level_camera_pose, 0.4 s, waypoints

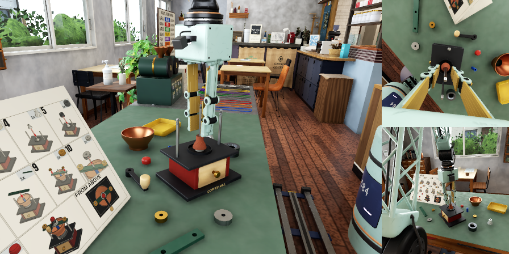R 30 219 638, 1 100 0, -61 0 79, 41. Camera 380, 1 34 94, 100 -2 0
R507555409501600500439500579041

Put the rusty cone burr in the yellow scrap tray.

R508560409500600500439500579041
